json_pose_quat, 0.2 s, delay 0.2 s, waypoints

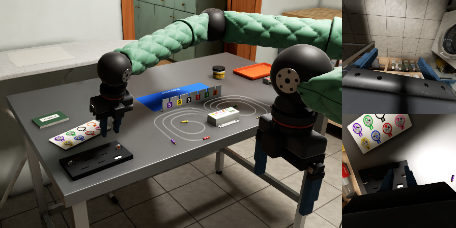R 926 -410 68, 6 -25 -97, -98 -22 0, 30. L 745 95 168, 0 0 -100, 0 100 0, 110. Camera 1123 461 546, -37 -82 -44, -91 41 0
{"right": {"position": [0.926, -0.410, 0.068], "rotation": [0.080, 0.775, -0.619, 0.104], "gripper": 0.030}, "left": {"position": [0.745, 0.095, 0.168], "rotation": [0.001, 0.000, -1.000, -0.001], "gripper": 0.110}}

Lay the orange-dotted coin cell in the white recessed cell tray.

{"right": {"position": [0.914, -0.394, 0.046], "rotation": [0.002, 0.779, -0.627, 0.001]}, "left": {"position": [0.745, 0.096, 0.168], "rotation": [0.000, 0.000, -1.000, -0.001]}}
